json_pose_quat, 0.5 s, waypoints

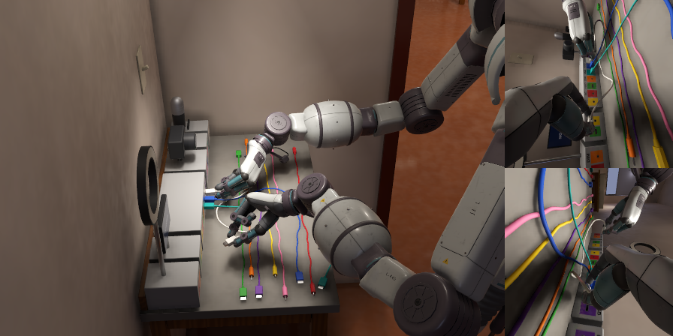R 744 -66 40, 80 27 -53, -24 96 13, 7, tips 21 38 153, 24 78 155, 8 54 93. L 639 172 82, 60 48 -64, -69 71 -11, 3, tips 18 -41 153, 24 -75 155, 9 -56 79. Base. Camera 327 1274 1084, 19 -80 -57, -98 -21 -4
{"right": {"position": [0.744, -0.066, 0.040], "rotation": [0.472, -0.074, 0.870, 0.117], "gripper": 0.007, "thumb": [0.021, 0.038, 0.153], "index": [0.024, 0.078, 0.155], "middle": [0.008, 0.054, 0.093]}, "left": {"position": [0.639, 0.172, 0.082], "rotation": [0.408, -0.362, 0.831, 0.111], "gripper": 0.003, "thumb": [0.018, -0.041, 0.153], "index": [0.024, -0.075, 0.155], "middle": [0.009, -0.056, 0.079]}, "base": [0.000, 0.000, 0.000]}

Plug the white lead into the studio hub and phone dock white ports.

{"right": {"position": [0.744, -0.065, 0.040], "rotation": [0.472, -0.074, 0.871, 0.118], "gripper": 0.000, "thumb": [0.022, 0.050, 0.151], "index": [0.025, 0.067, 0.153], "middle": [0.008, 0.054, 0.092]}, "left": {"position": [0.639, 0.172, 0.081], "gripper": 0.000, "thumb": [0.020, -0.048, 0.151], "index": [0.025, -0.068, 0.153]}}
